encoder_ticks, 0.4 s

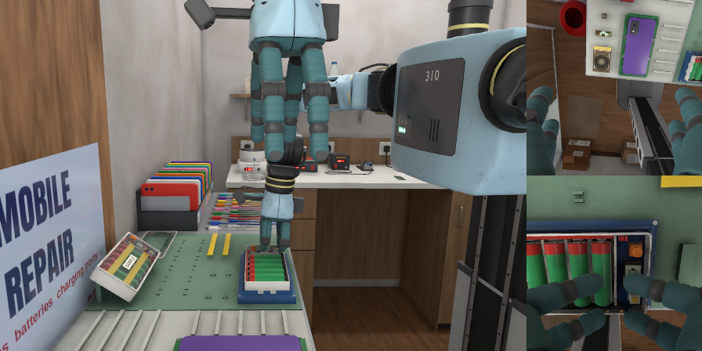R joints 89 44 -113 127 -112 72 4, 357 -123 36, 10 -1 -99, -9 -100 0, 15, tips 19 -16 109, 19 15 109, -19 16 109, -19 -16 109. L joints 119 62 -93 113 -68 106 -37, 402 250 314, 0 0 -100, 0 -100 0, 112, tips 19 66 131, 19 -66 131, -19 -66 131, -19 66 131. Torso joints 785. Base. Camera 467 617 351, -12 -97 -20, -99 12 1
3058,2544,767,3497,778,2872,2089,15,19,-16,109,19,15,109,-19,16,109,-19,-16,109,3403,2757,990,3331,1271,3249,1627,112,19,66,131,19,-66,131,-19,-66,131,-19,66,131,785,0,0,2048

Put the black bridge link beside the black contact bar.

3059,2541,750,3539,683,2890,2157,2,19,-9,109,19,8,109,-19,9,109,-19,-9,109,3403,2757,990,3331,1271,3249,1627,112,19,66,131,19,-66,131,-19,-66,131,-19,66,131,785,0,0,2048
